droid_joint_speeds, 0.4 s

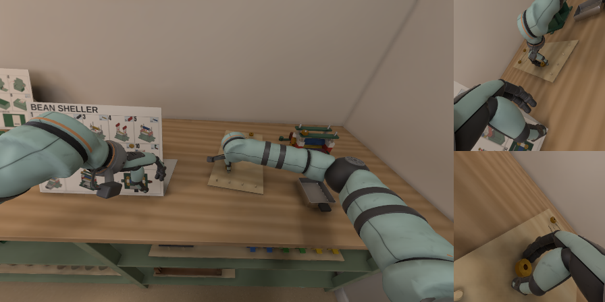R joints 75 48 -63 95 72 -97 106, 610 -159 22, 0 0 -100, 97 -24 0, 35, tips 12 15 104, 20 63 105, 6 63 105. L joints 75 56 -40 125 102 -100 69, 460 85 162, 0 0 -100, -76 65 0, 30, tips 12 -18 105, 20 -61 105, 5 -61 105. Torso joints 203. Base. Camera 175 -23 475, 75 -22 -63, -24 -97 4

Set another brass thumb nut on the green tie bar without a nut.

[0.00, 0.00, 0.00, -0.01, 0.00, -0.01, 0.02, 0.63, 0.004, 0.014, -0.001, 0.000, -0.011, 0.001, 0.001, -0.009, -0.001, 0.00, 0.00, 0.00, 0.00, 0.00, 0.00, 0.00, 0.63, 0.000, 0.000, 0.000, 0.000, 0.000, 0.000, 0.000, 0.000, 0.000, 0.000, 0.000, 0.000, 0.000]
